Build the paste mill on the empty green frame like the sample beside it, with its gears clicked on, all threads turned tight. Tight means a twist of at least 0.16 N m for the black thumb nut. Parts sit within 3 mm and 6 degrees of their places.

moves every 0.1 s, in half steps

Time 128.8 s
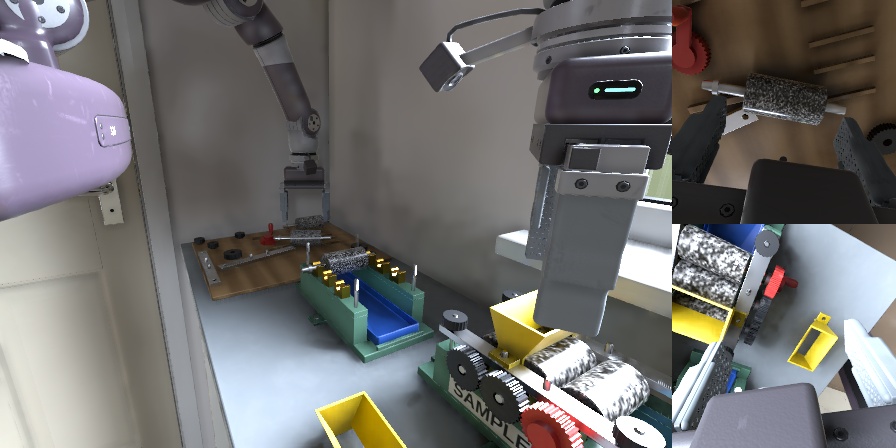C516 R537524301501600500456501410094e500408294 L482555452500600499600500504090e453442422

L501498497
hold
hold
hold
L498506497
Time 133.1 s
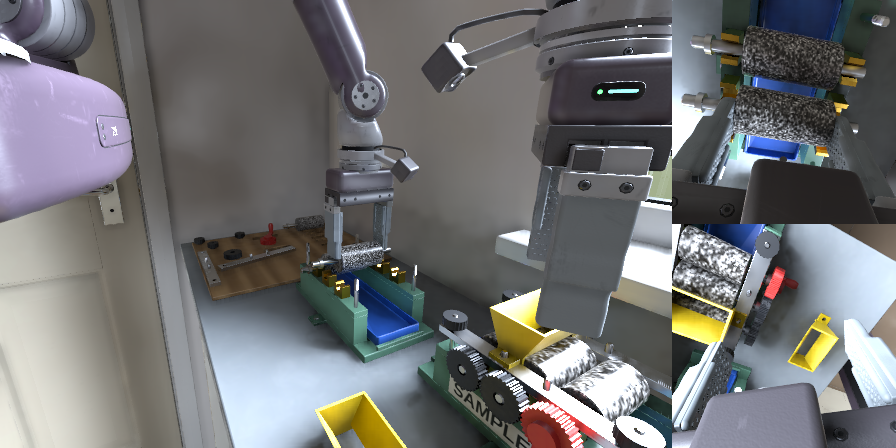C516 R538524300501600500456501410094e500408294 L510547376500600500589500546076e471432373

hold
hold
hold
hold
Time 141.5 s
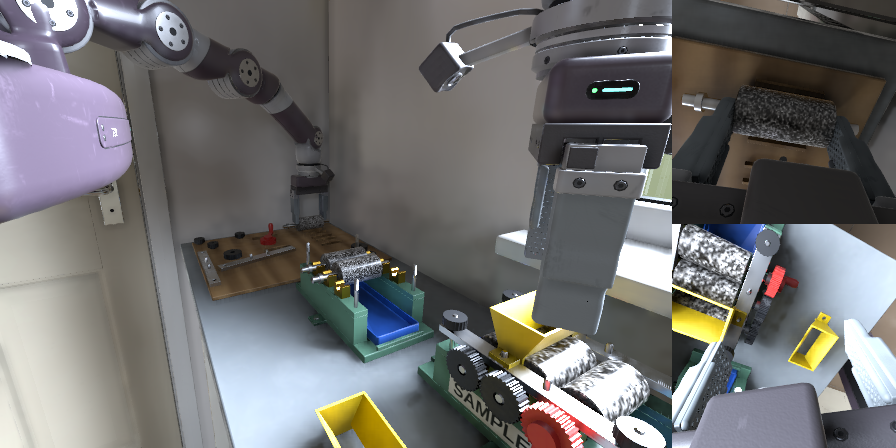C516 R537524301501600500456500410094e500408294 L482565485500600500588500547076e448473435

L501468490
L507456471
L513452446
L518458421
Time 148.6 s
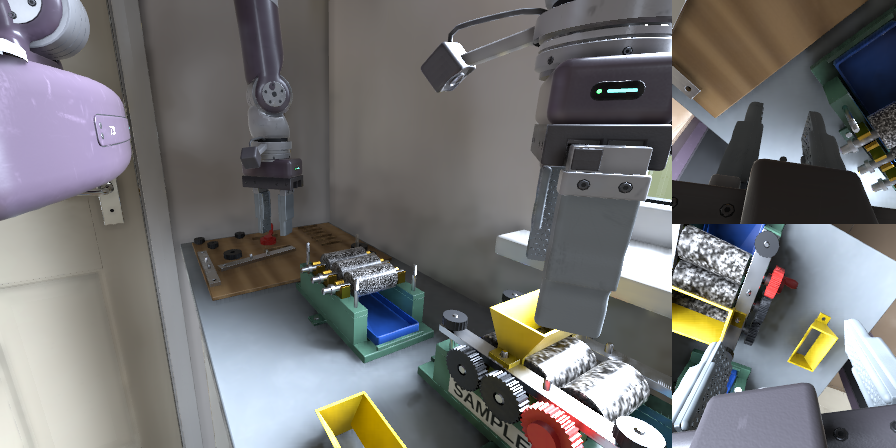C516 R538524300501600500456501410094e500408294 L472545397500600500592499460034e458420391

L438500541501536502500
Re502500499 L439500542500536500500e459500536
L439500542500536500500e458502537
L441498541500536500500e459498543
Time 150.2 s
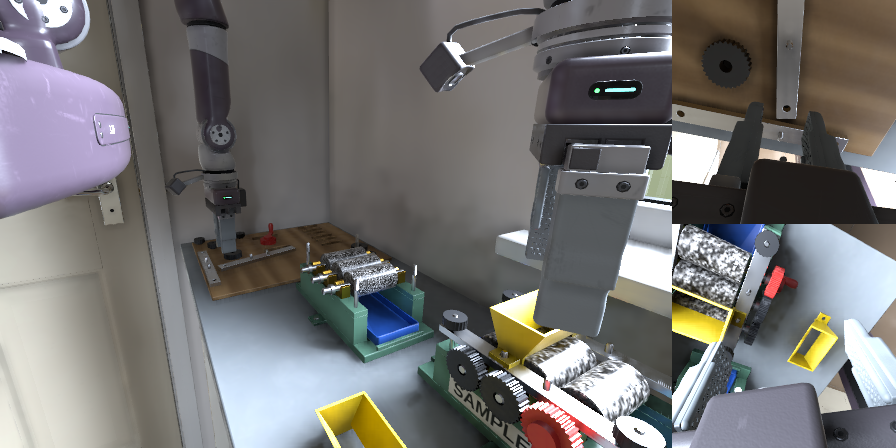C516 R537524301501600500456501410094e500408294 L443561417500600500552500414034e437435411

L497498499500498500500
L498494497500492500500
L497490495500486500500
L496488493500482500500
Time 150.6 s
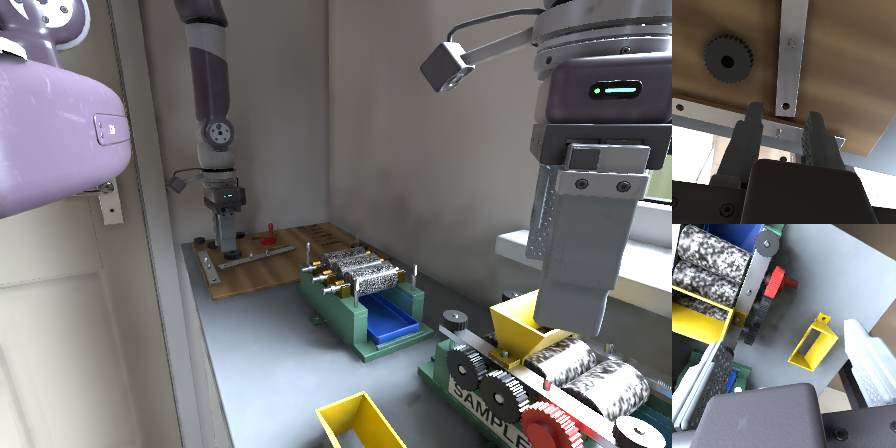C516 R537524301501600500456501410094e500408294 L443560417500600500555500417034e437434410

L496490493500480500500
L497500495500486500500
L498510497
hold
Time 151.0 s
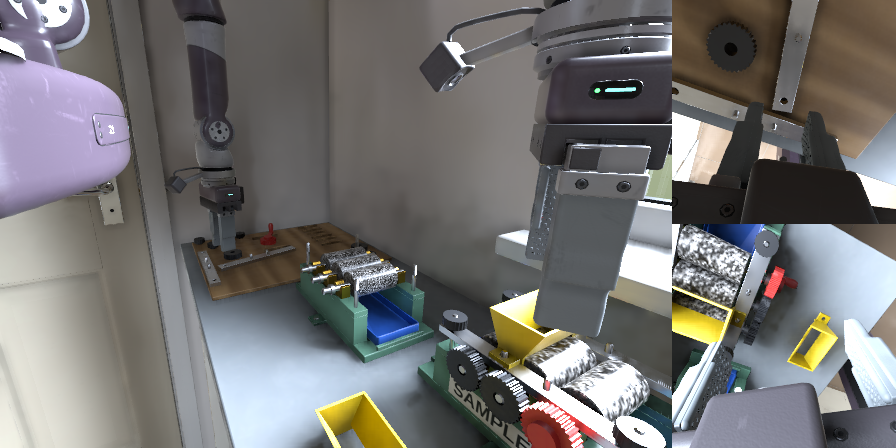C516 R537524300501600500456501410094e500408294 L442560416500600500564500424034e437434410

hold
hold
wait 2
L499500498
hold
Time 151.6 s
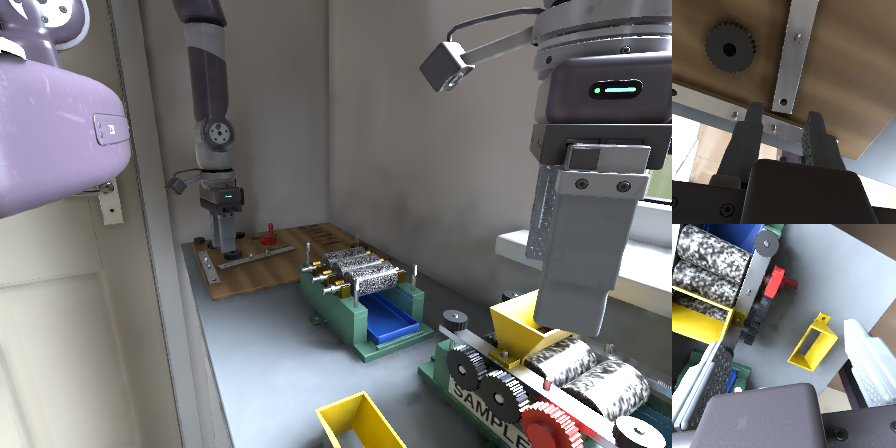C516 R537524301501600500456501410094e500408294 L442561416500600500564500423034e437434409

hold
hold
L499510498
L499522498
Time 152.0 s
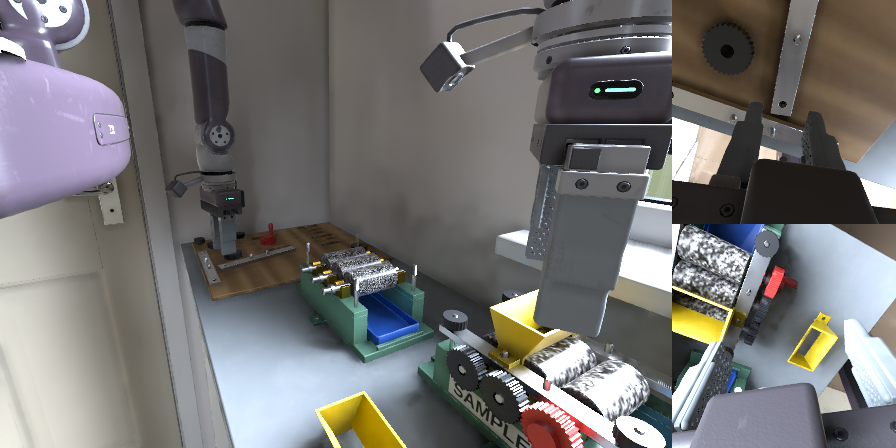C516 R537524301501600500456501410094e500408294 L443563416500600500564500423034e437435409

L499532498
L497538499
L498536501
L499526498
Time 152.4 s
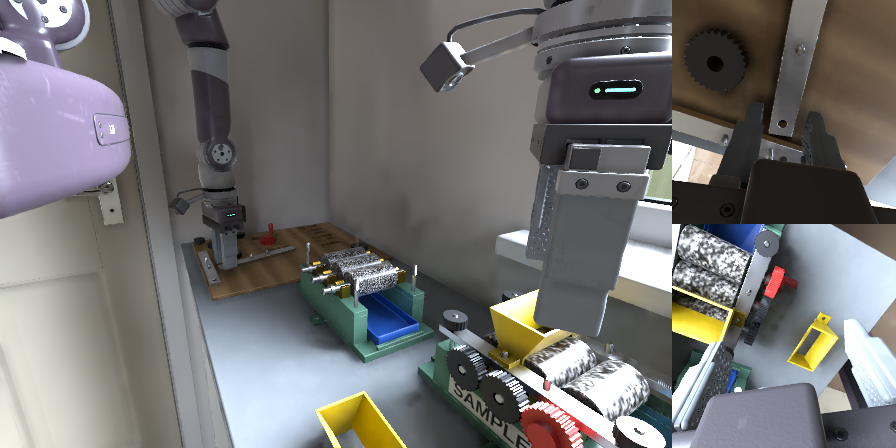C516 R537524301501600500456501410094e500408294 L443571416499600499564500423034e437443410

L499512498
hold
hold
L497498499502500499466
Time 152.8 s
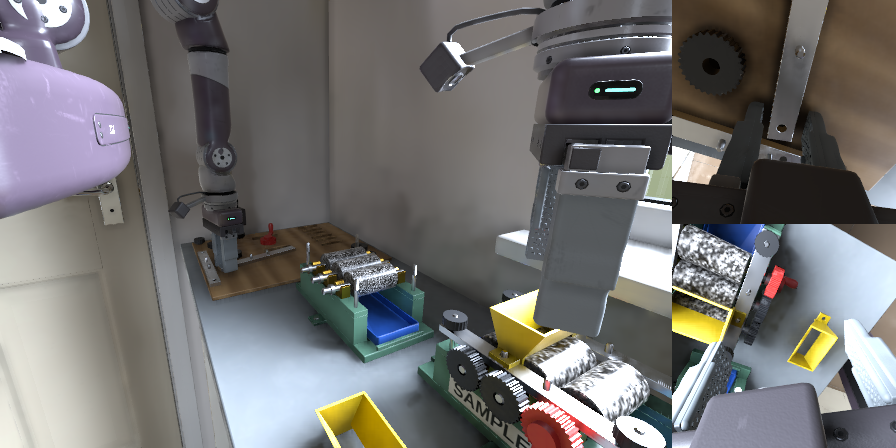C516 R537524301501600500456501410094e500408294 L443572416500600500564500423034e437445409

hold
L499498498
hold
hold
hold
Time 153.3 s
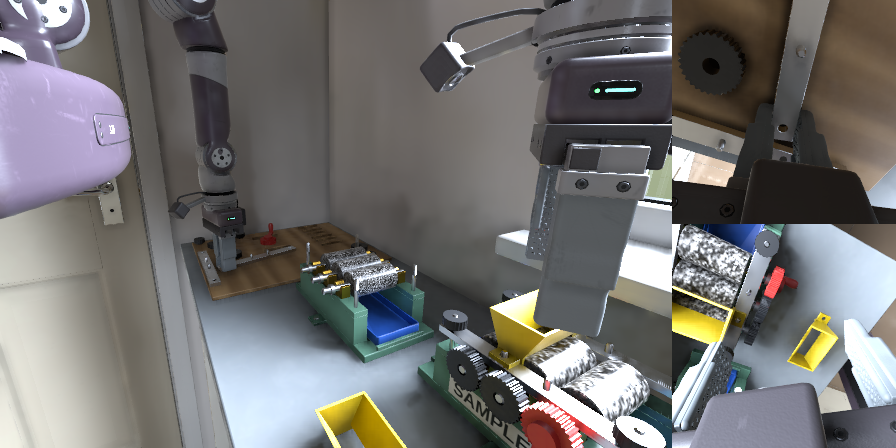C516 R537524301501600500456501410094e500408294 L443571416500600500564500423020e436445408

L497484499
L498466501
L500440500
L501418497
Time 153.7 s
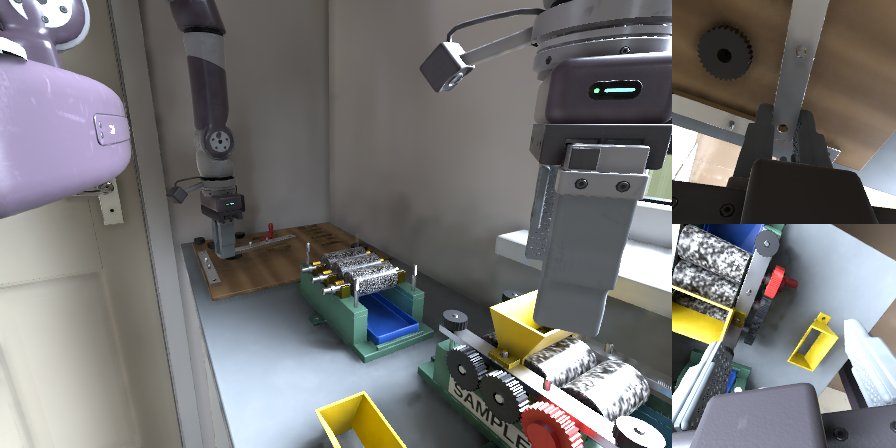C516 R537524301501600500456500410094e500408294 L443562416500600500564500423020e436438408

L511410495498508501500
L523418492498518501500
L535446491498528501500
L543470489500534500500
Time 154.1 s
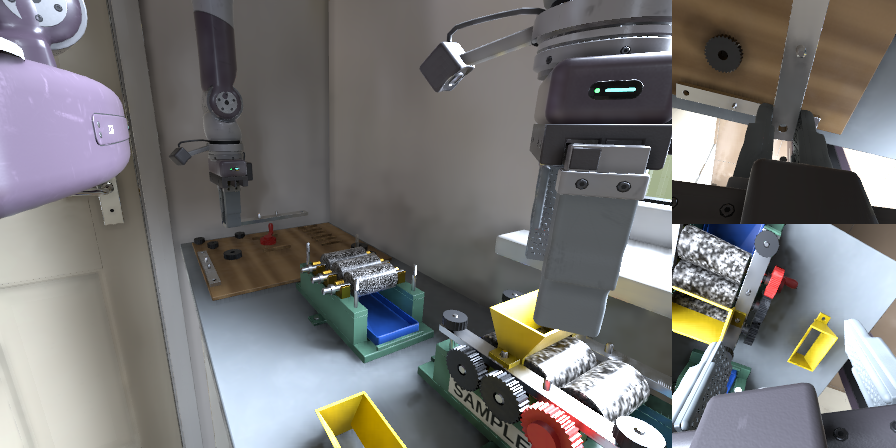C516 R537524301501600500456501410094e500408294 L448547415499600500554500416020e441421408

L546488487499536498500
L546494487499538498500
L546498487499538498500
L546498487501536497500
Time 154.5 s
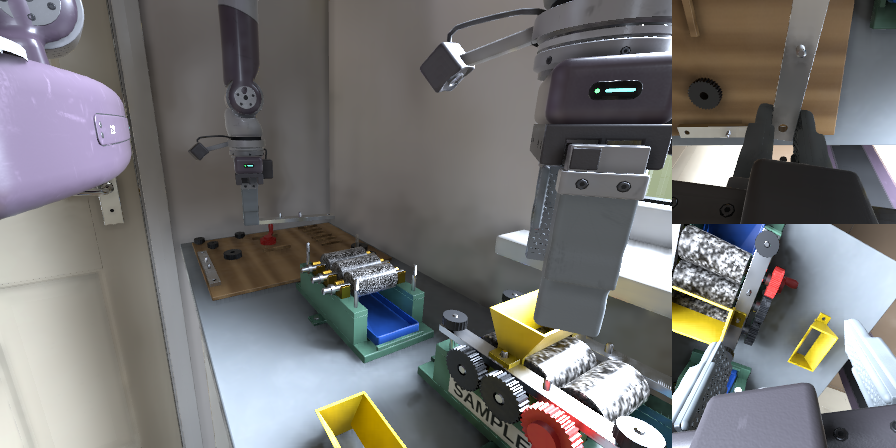C516 R538524301501600500456501410094e500408294 L460545412499600500525500403020e452419407

L546496487501534497500
L543496489500534500500
L543498489500534500500
L546498489499534498500
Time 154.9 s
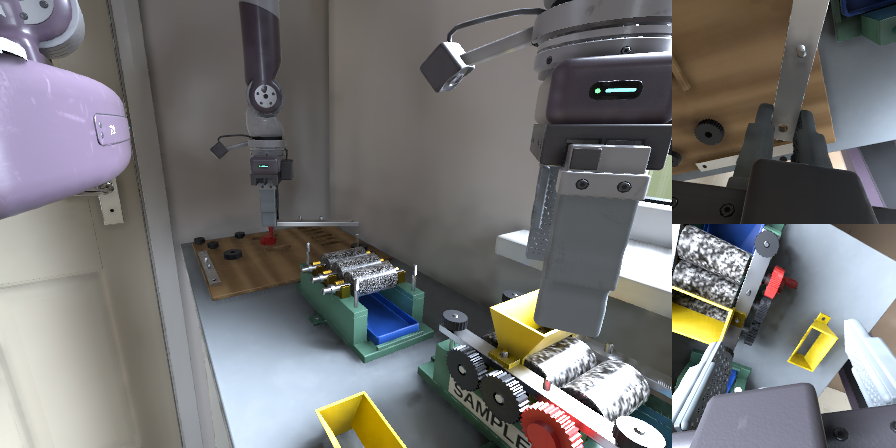C516 R538524301501600500456501410094e500408294 L470545409499600501499501400020e460419403

L546496489499534498500
L547496488499536498500
L547494488499536498500
L547494488499536498500
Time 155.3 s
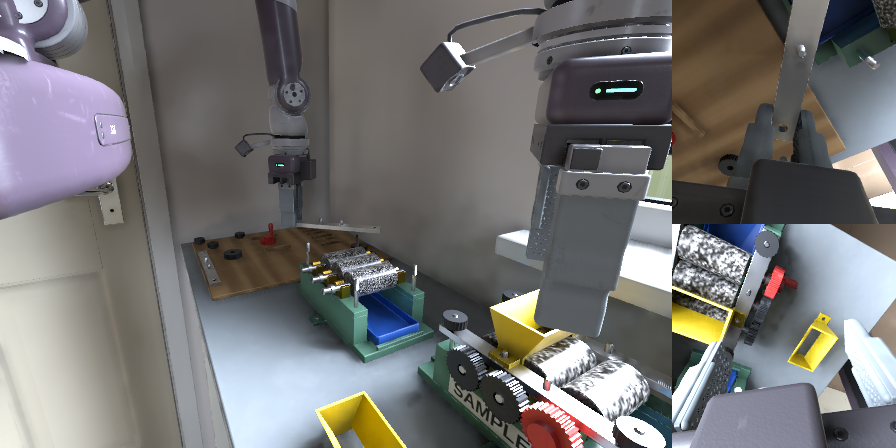C516 R538524300501600500456501410094e500408294 L481544406499600500472500404020e464420399

L547496488499536498500
L547496488499536498500
L547494488499536498500
L547496488499536498500
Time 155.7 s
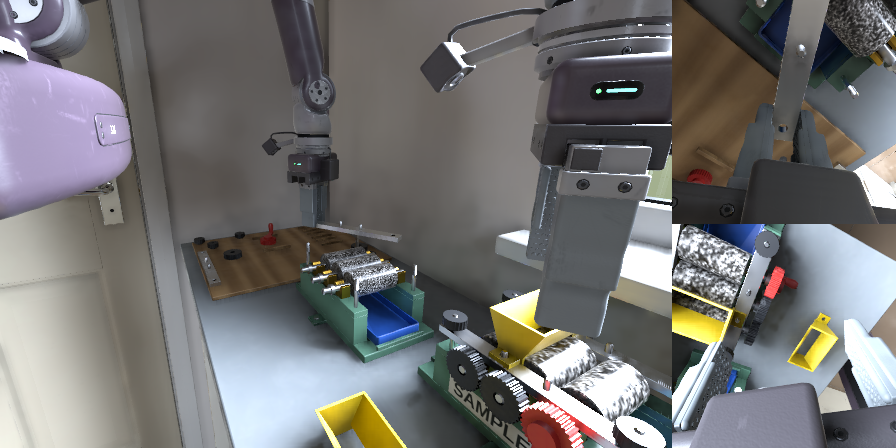C516 R538524300501600500456501410094e500408294 L491544404499600500449499414020e468422395

L547496488501536497500
L547496488501536497500
L548494490499536498500
L547494488499536498500
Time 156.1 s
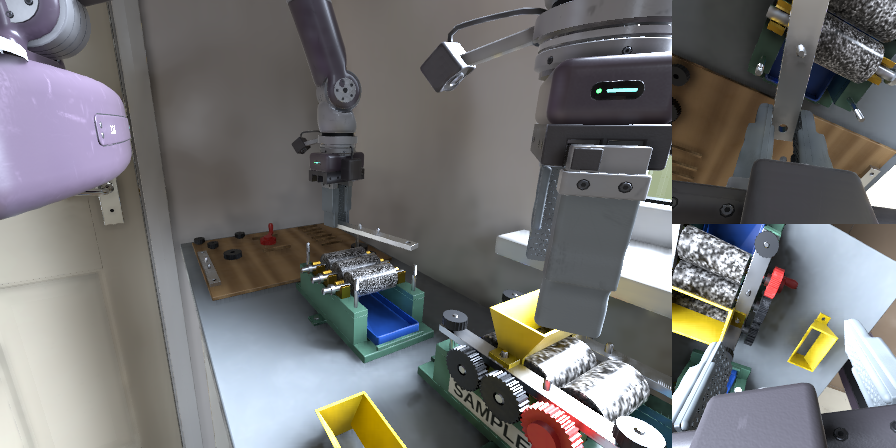C516 R538524300501600500456501410094e500408294 L502543401499600500427500432020e471424391

L546496489499536498500
L546496489499534498500
L533504493500524500500
L514514496502512499500
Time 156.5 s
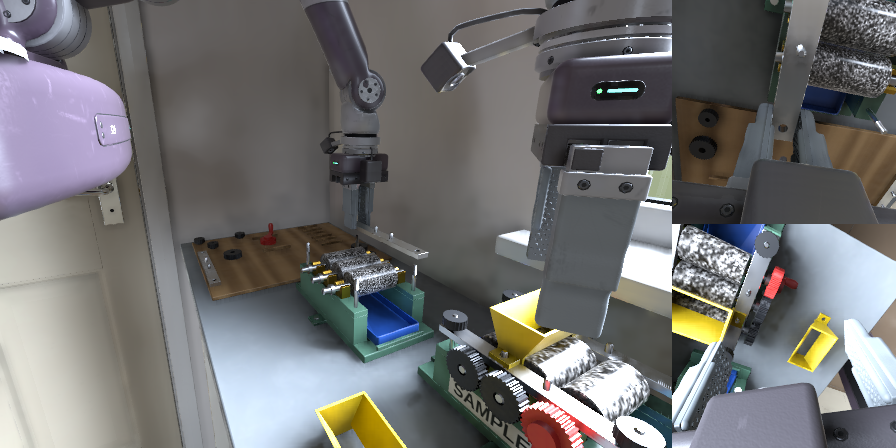C516 R538524300501600500456501410094e500408294 L511543399499600500413499451020e474429389

L503512498501506497500
hold
hold
hold
L498498501
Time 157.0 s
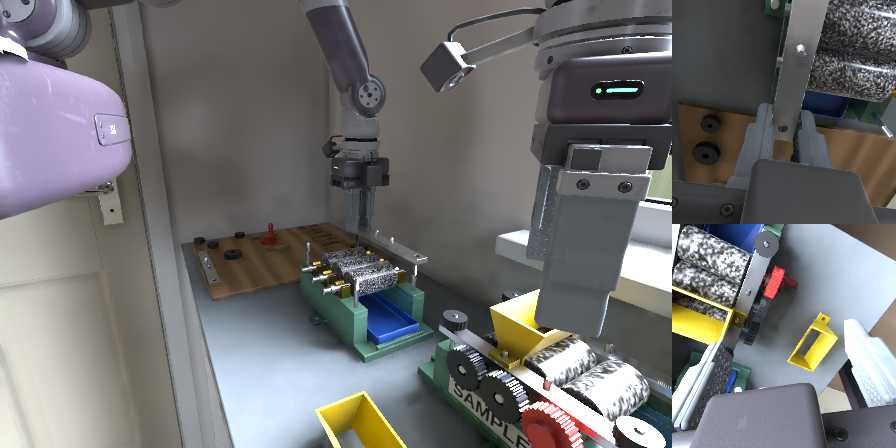C516 R537524300501600500456501410094e500408294 L512545399500600500411500454020e474430389

L498500501
L498504504
L497510507
L497512507
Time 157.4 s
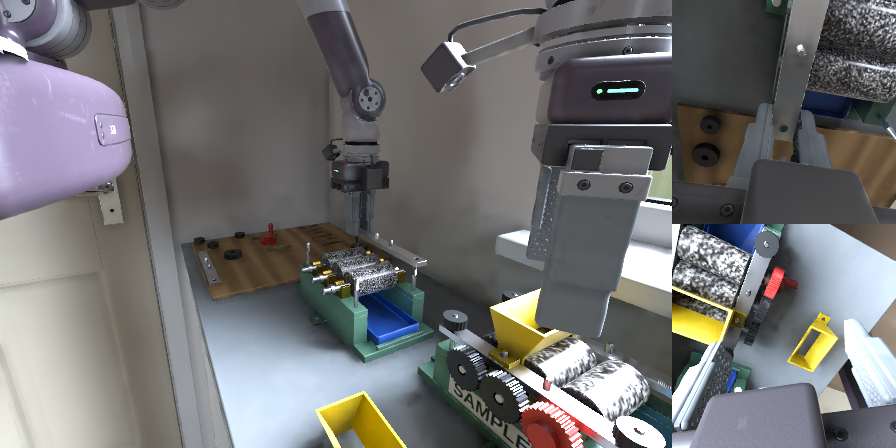C516 R538524300501600500456501410094e500408294 L512547400500600500411500454020e475431389

L497512502
L497512499
L497510499
L497508499499502498500
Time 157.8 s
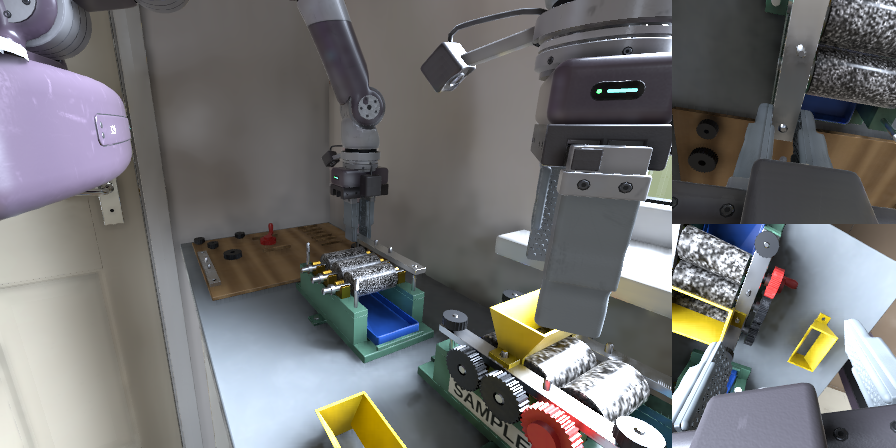C516 R538524300501600500456501410094e500408294 L512550400500600500411500454020e476434390

L496508501
L496508501
L496508501
L498504501
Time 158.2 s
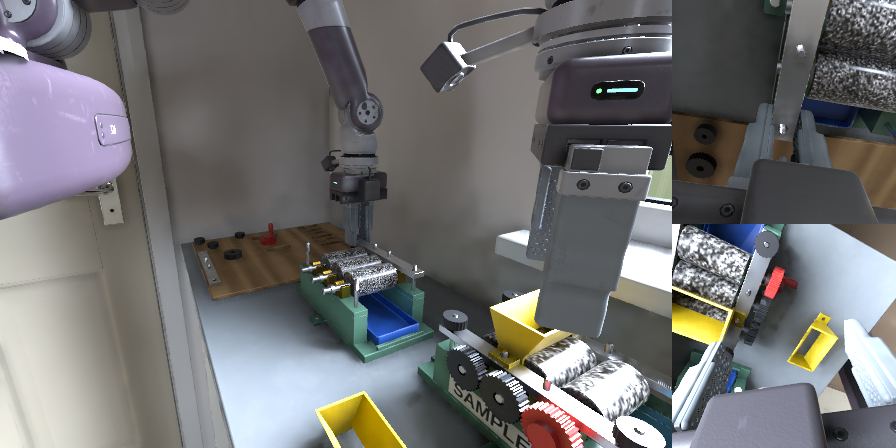C516 R538524300501600500456501410094e500408294 L512552400501600499411500454020e476435390

L500502500501500502500
L502500499501498502500
L502500499
L500500500
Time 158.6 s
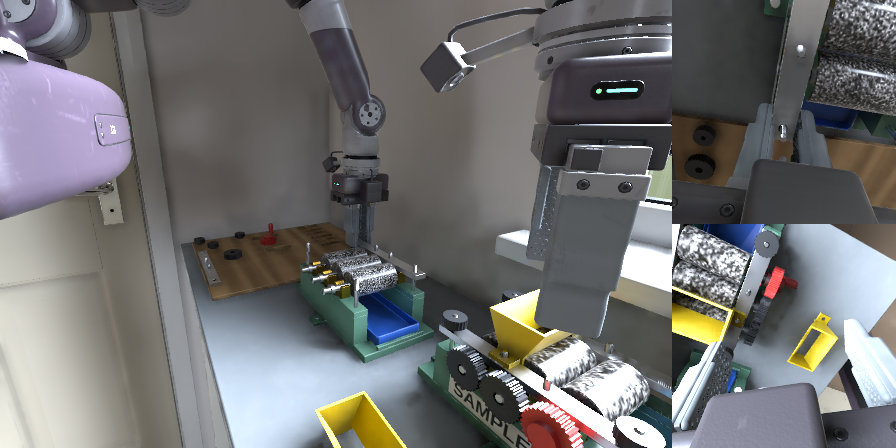C516 R538524300501600500456501410094e500408294 L512552400499600500411499454020e477436390

L498500501
L497504502
L497506502
L497504499
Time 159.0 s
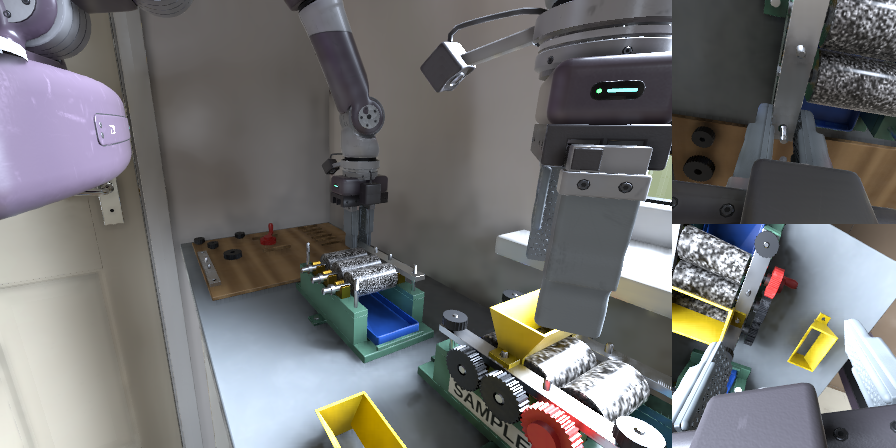C516 R538524300501600500456501410094e500408294 L512553400500600500411500454020e477437390

hold
hold
L498498501
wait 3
L498498501500500500510
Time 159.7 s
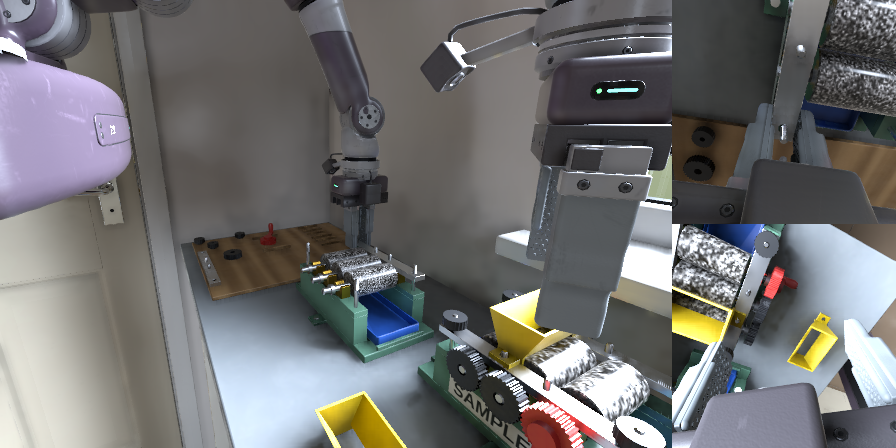C516 R538524300501600500456501410094e500408294 L512553400500600500411500454020e477437390

L497498499500500500509
L497500499
hold
L497498499
hold
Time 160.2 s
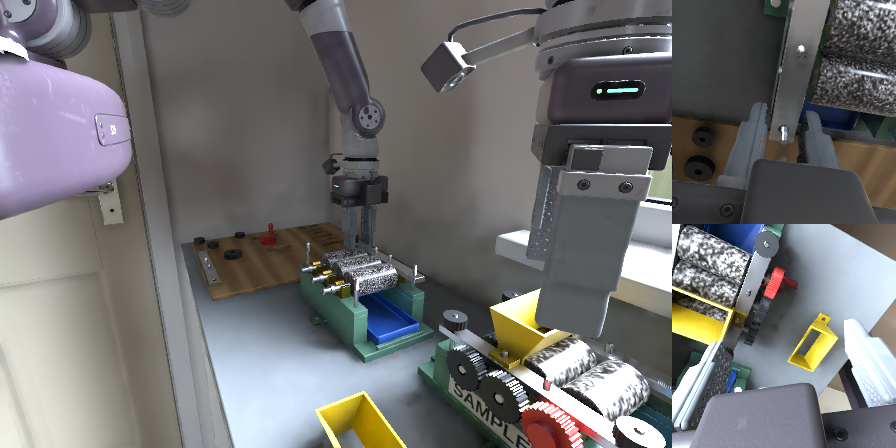C516 R538524300501600500456501410094e500408294 L512553400500600500411500454029e477437390

L497496499
L497486499
L494476502
L481464508
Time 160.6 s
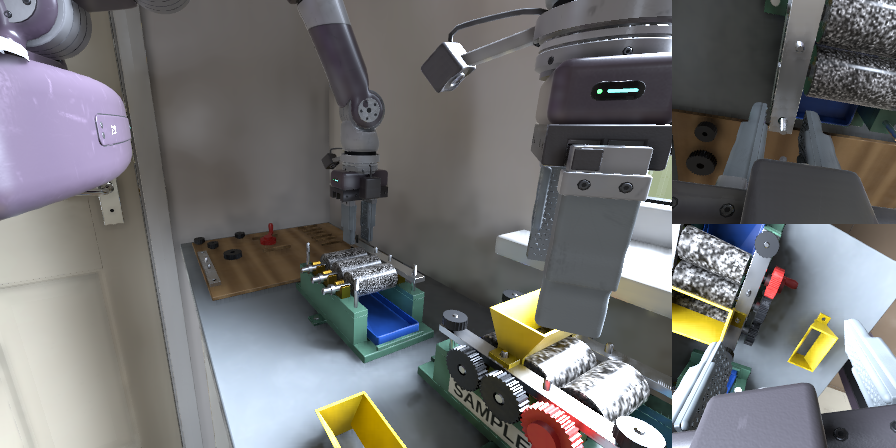C516 R538524300501600500456501410094e500408294 L511550400500600500411500454029e476434390

L463462512
L438480522
L414500530
L402510536
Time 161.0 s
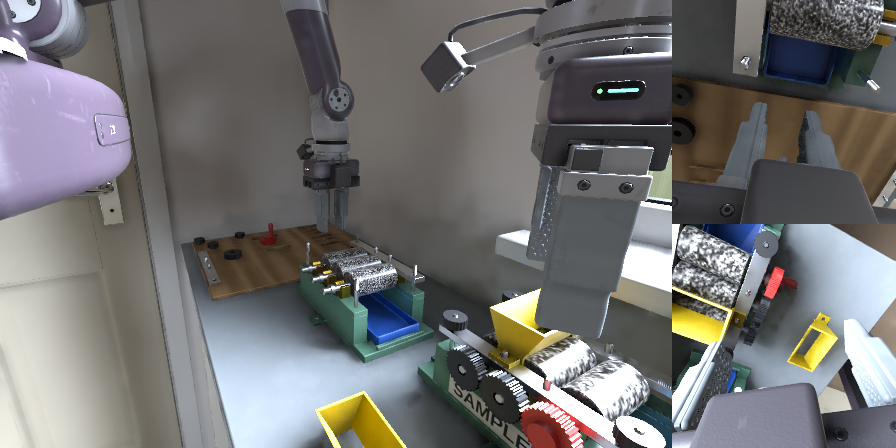C516 R537524300501600500456501410094e500408294 L496547405500600500411500454029e471427394

L398514538500500500506
L398516538
L399514535
L399514535
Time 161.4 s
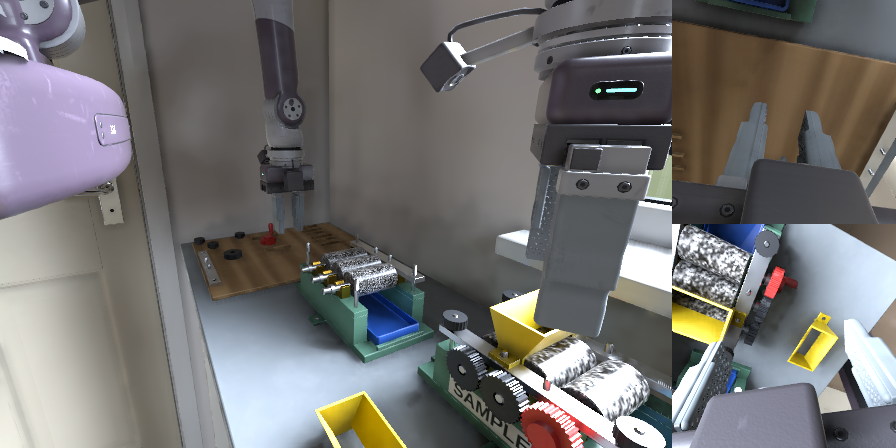C516 R538524301501600500456501410094e500408294 L475550414500600500411500454029e464425405

L397516536
L400514537
L402514536500498500500
L400514537
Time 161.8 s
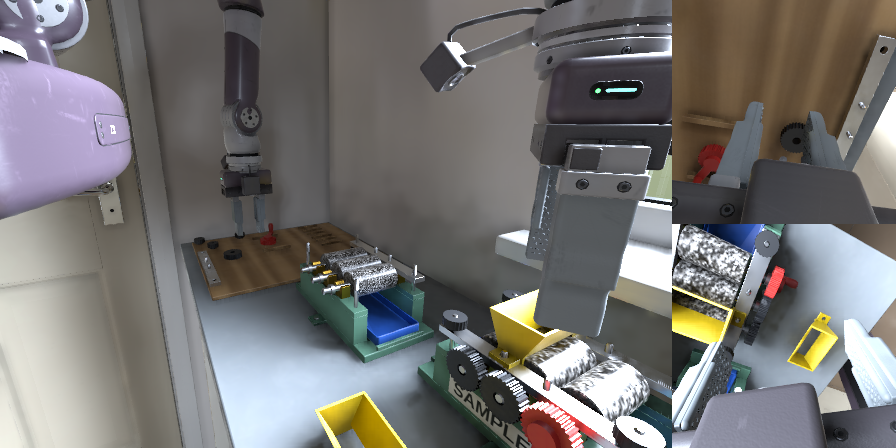C516 R537524301501600500456501410094e500408294 L455554421501600500412500453035e453427420

L399514535
L402516536
L403516535
L414512530
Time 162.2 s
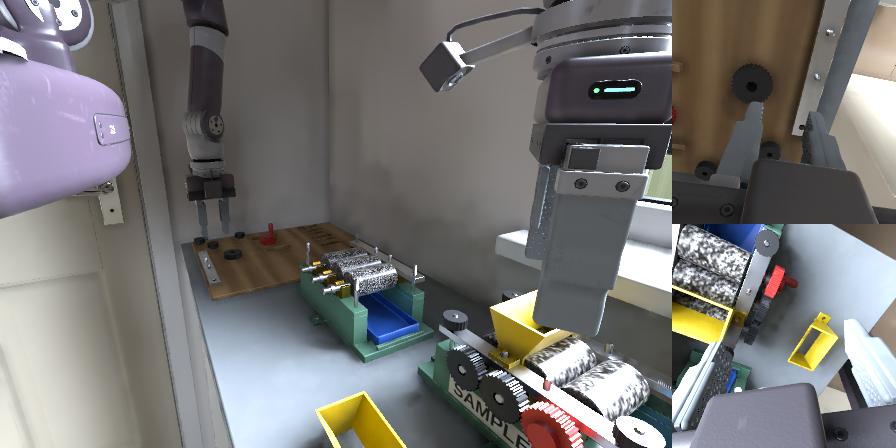C516 R537524301501600500456501410094e500408294 L433557429500600500412500453035e435430434

L432512523
L459516515
L483518507
L497512502
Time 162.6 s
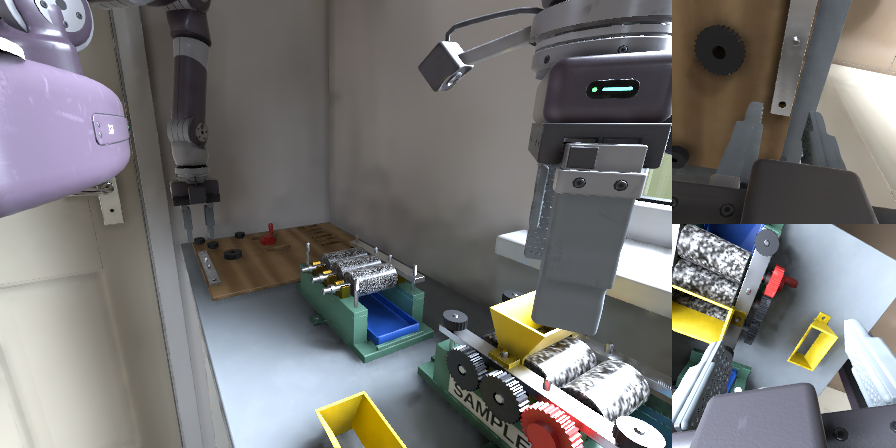C516 R537524301501600500456501410094e500408294 L423561433500600500412500453035e425434439

hold
hold
hold
L497508499
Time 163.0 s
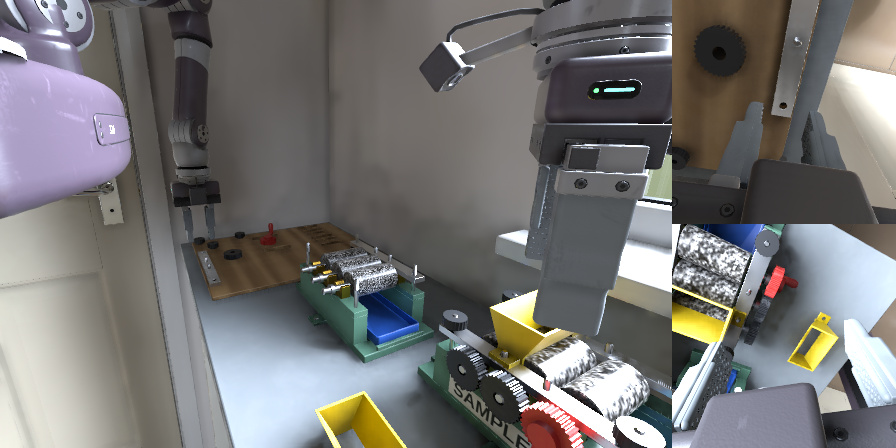C516 R537524301501600500456501410094e500408294 L423561433500600500412500453035e425435439

L496520501
L497532499
L497538499
L497532499
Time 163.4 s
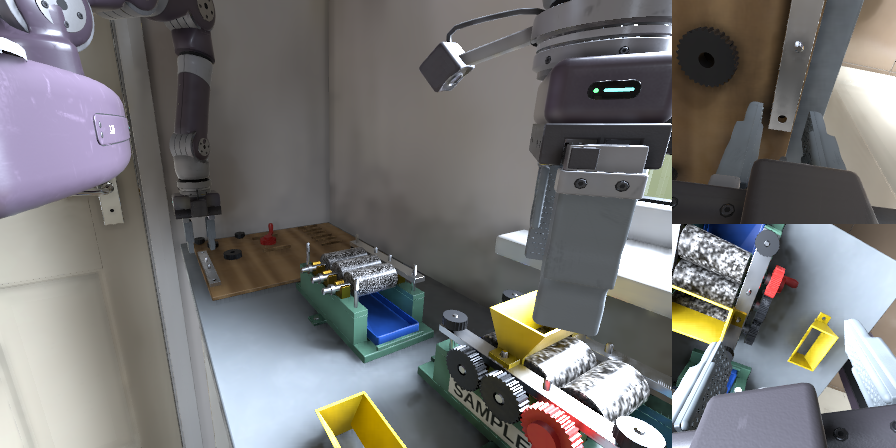C516 R537524301501600500456501410094e500408294 L423569433500600500412500453035e425442442

L499522498
L499512498
hold
hold
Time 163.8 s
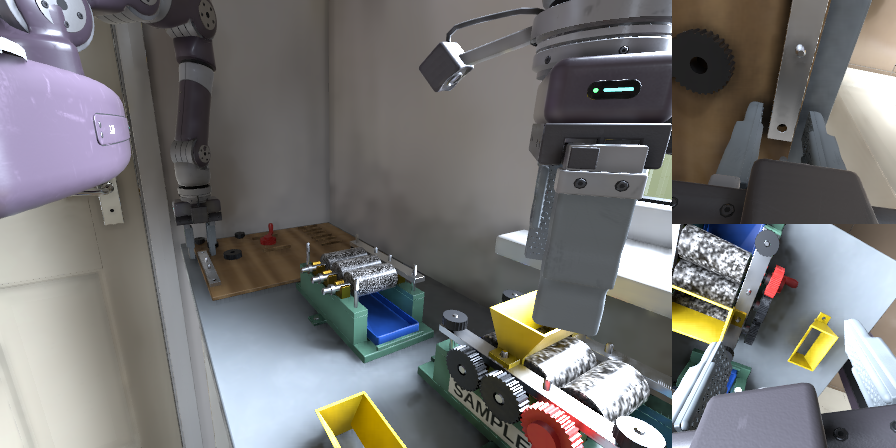C516 R537524301501600500456501410094e500408294 L423572433500600500412500453035e425445443

L499496498500500500466
hold
hold
hold
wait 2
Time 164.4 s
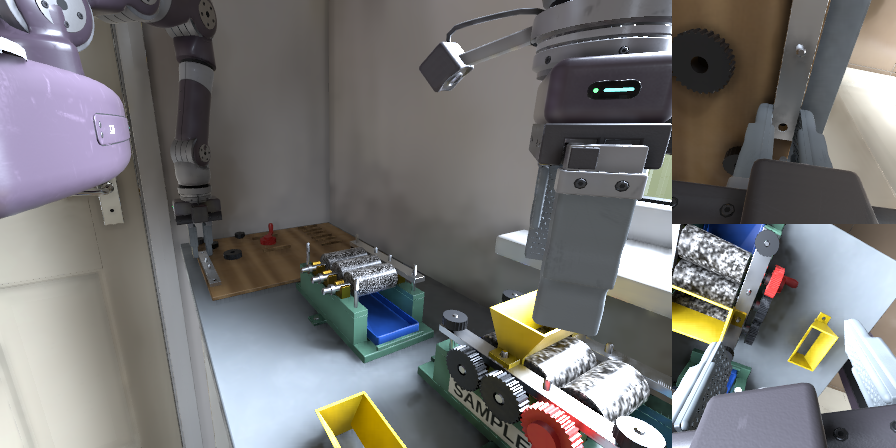C516 R537524301501600500456501410094e500408294 L423571433499600500412500453020e425445442

L501488497
L505476492
L523474480
L545474466
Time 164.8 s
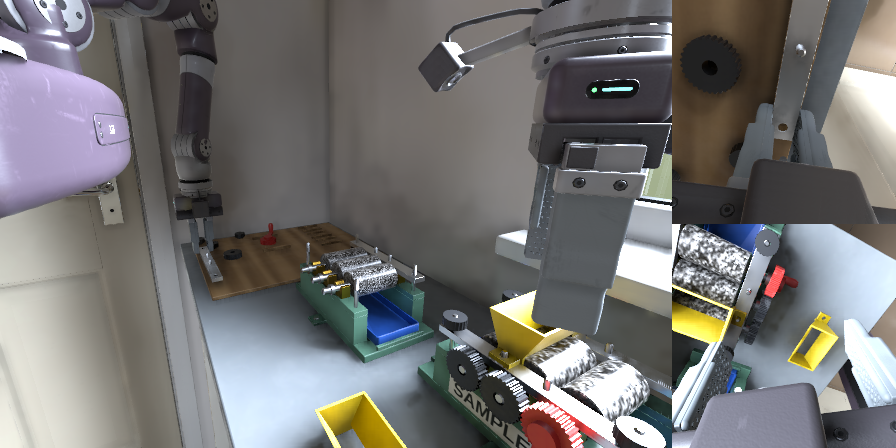C516 R537524301501600500456500410094e500408294 L425568432499600500412500453020e429442440

L563470454
L576468445
L581466442
L580466440
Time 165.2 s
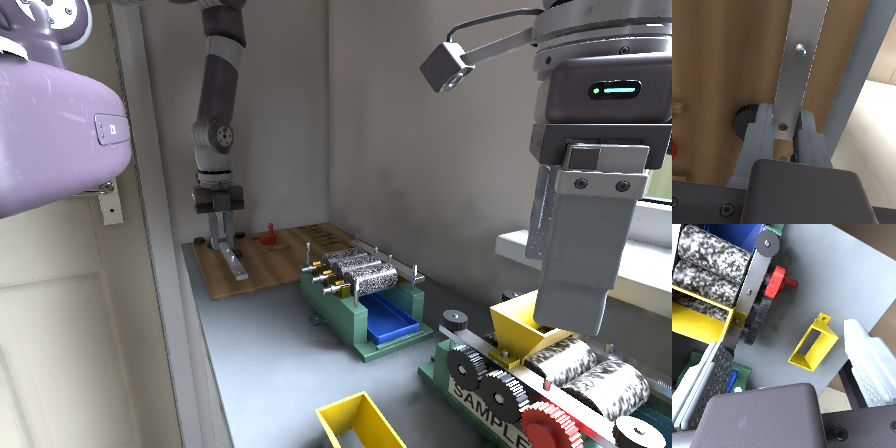C516 R538524301501600500456500410094e500408294 L442561421499600501412500453020e447435428

L579466441
L580466443
L580468443
L581468445
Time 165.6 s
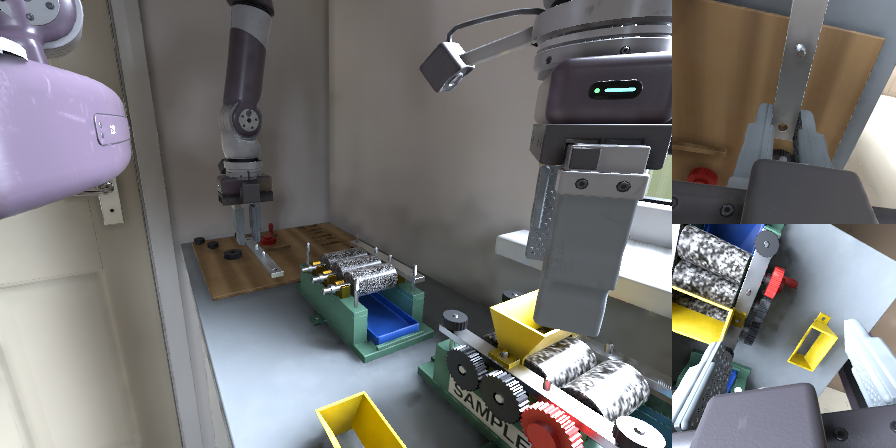C516 R537524301501600500456501410094e500408294 L457555409499600501412500453020e461427409

L583466444
L583466444
L579468446
L574470449500502500500
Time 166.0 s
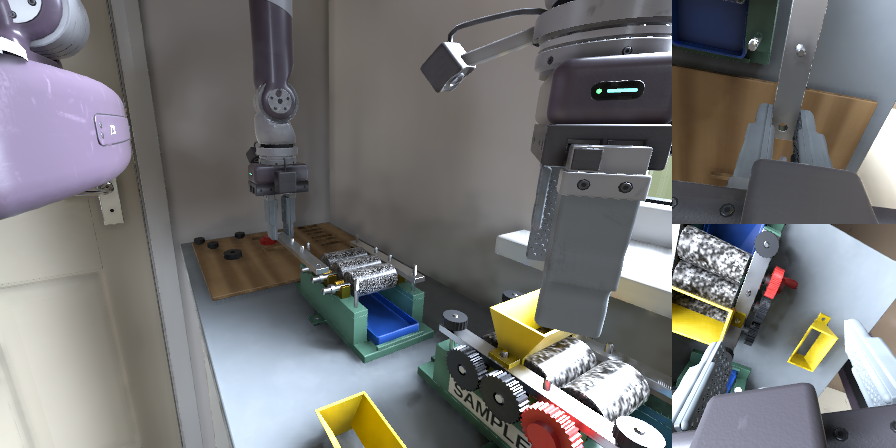C516 R538524300501600500456501410094e500408294 L478547395500600500412500453020e467421392

L564474456
L551480464
L528498481
L510510493
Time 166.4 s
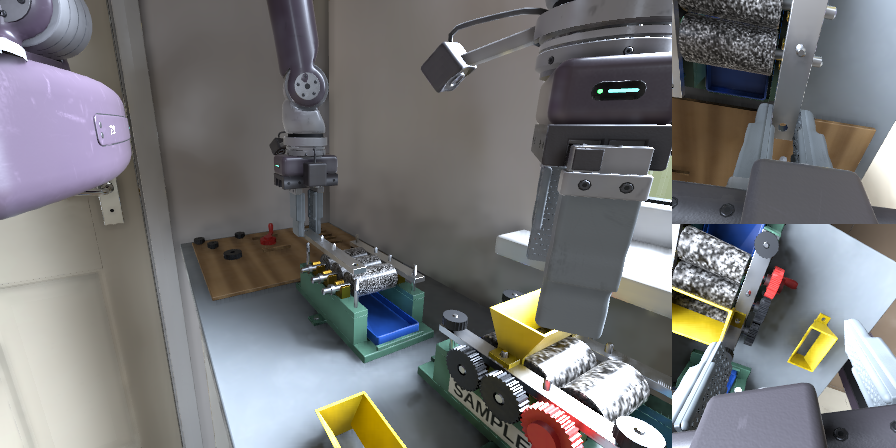C516 R538524300501600500456501410094e500408294 L489543388499600500411500454020e469420383

L502510499
hold
hold
hold
L497502502
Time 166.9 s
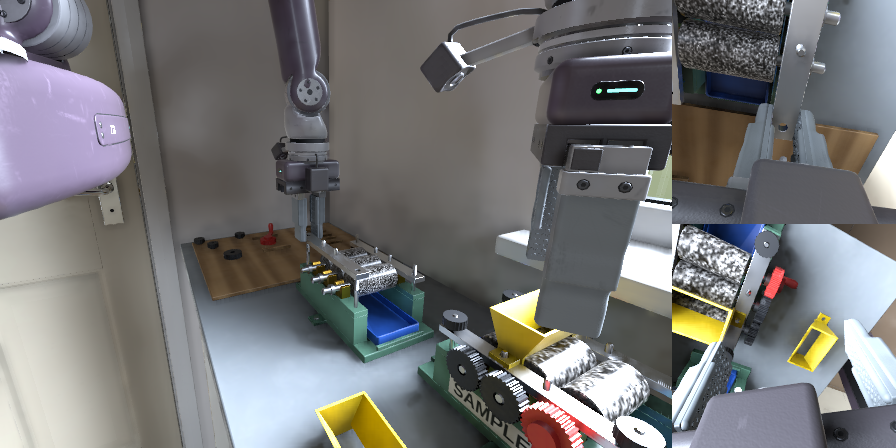C516 R538524300501600500456501410094e500408294 L490545387500600500411500454020e470421383

L496508505500502500500
L496512505
L497512502
L497510499
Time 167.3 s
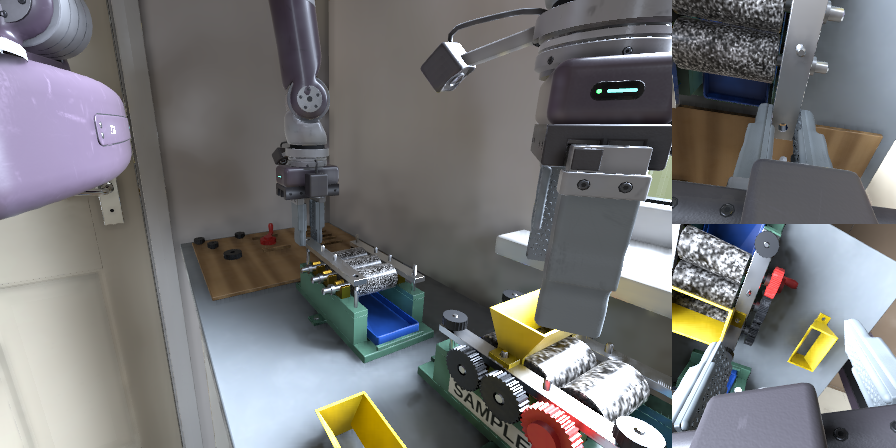C516 R538524300501600500456501410094e500408294 L489548388499600500411499454020e471424384

L497510499
L497510499
L496508501
L496508501499502498500
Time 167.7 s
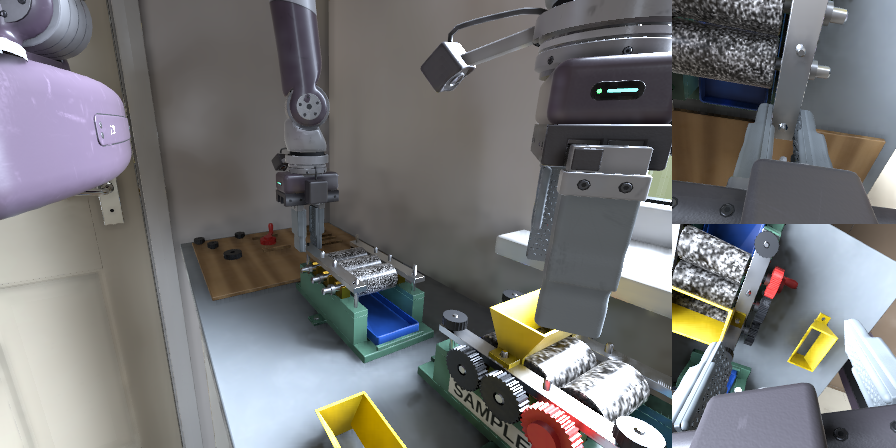C516 R538524300501600500456501410094e500408294 L489550388500600500411500454020e472426384

L496508501
L497506499
L500504500500500500500
L502506499
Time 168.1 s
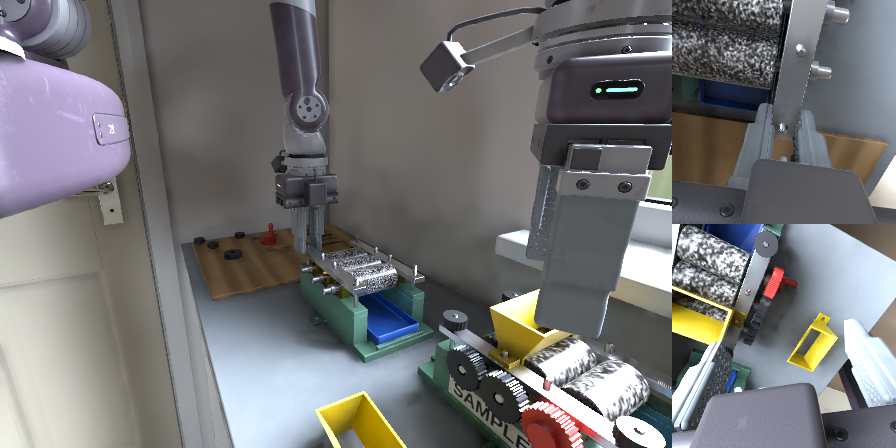C516 R537524300501600500456501410094e500408294 L489551388500600500411500454020e473426385

L502506499500498500500
hold
L496498501500500500500
L496502501
